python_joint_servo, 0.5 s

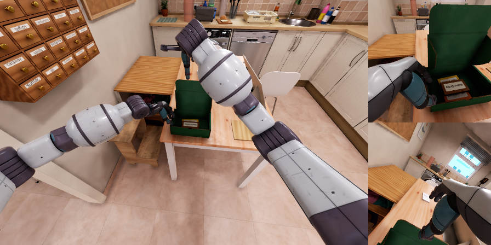R joints 82 12 -44 95 9 -91 46, 877 29 1101, 30 -1 -95, 95 -5 30, 100, tips 21 -2 153, 30 118 155, 6 118 154. L joints 69 48 -61 103 46 -48 68, 755 122 835, -1 -50 -86, -100 -6 5, 40, tips 22 -27 153, 29 -88 154, 5 -89 154. Torso joints 467. Base. Head 4 48. Camera 202 6 1425, 67 5 -74, 7 -100 0
right.servo_j([1.433, 0.202, -0.761, 1.659, 0.154, -1.589, 0.797])
right.gripper.move(0.100)
right.move_thumb(0.021, -0.002, 0.153)
right.move_index(0.030, 0.118, 0.155)
right.move_middle(0.006, 0.118, 0.154)
left.servo_j([1.210, 0.843, -1.056, 1.803, 0.807, -0.839, 1.181])
left.gripper.move(0.040)
left.move_thumb(0.022, -0.027, 0.153)
left.move_index(0.029, -0.088, 0.154)
left.move_middle(0.005, -0.089, 0.154)
torso.move(0.467)
base.move(0.000, 0.000, 0.000)
head.move(0.071, 0.837)

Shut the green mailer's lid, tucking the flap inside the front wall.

right.servo_j([1.456, 0.173, -0.764, 1.454, 0.145, -1.414, 0.772])
left.servo_j([1.203, 0.837, -1.059, 1.789, 0.801, -0.826, 1.176])
left.move_thumb(0.021, -0.028, 0.153)
left.move_middle(0.006, -0.088, 0.154)
torso.move(0.466)
head.move(0.073, 0.836)
